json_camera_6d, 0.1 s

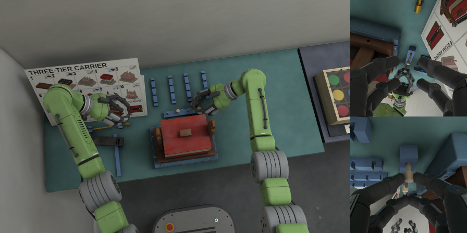R 86 -36 1227, -72 35 60, 24 94 -25, 8, tips 18 -11 147, 18 13 146, -18 5 146, -18 -6 145. L -184 -16 1130, 67 15 73, -26 -87 42, 24, tips 18 20 147, 18 -20 147, -18 -20 147, -18 20 146. Base. Camera 1235, -1 -26 -96
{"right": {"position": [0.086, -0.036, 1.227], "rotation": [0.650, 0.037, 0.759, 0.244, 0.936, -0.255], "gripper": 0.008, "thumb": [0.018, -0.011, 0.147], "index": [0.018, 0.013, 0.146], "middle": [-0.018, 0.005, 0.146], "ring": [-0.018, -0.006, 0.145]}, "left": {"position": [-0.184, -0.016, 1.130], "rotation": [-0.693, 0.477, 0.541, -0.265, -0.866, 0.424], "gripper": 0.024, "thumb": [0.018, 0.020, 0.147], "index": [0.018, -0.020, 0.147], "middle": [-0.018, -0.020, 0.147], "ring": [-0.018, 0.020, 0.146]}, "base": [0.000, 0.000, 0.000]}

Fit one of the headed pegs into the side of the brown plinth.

{"right": {"position": [0.086, -0.036, 1.226], "rotation": [0.650, 0.037, 0.759, 0.244, 0.936, -0.255], "gripper": 0.000, "thumb": [0.018, 0.013, 0.134], "index": [0.018, -0.021, 0.128], "middle": [-0.018, -0.025, 0.126], "ring": [-0.018, 0.024, 0.127]}, "left": {"position": [-0.184, -0.015, 1.130], "rotation": [-0.693, 0.477, 0.541, -0.265, -0.866, 0.424], "gripper": 0.025, "thumb": [0.018, 0.021, 0.147], "index": [0.018, -0.020, 0.147], "middle": [-0.018, -0.020, 0.147], "ring": [-0.018, 0.021, 0.147]}, "base": [0.000, 0.000, 0.000]}
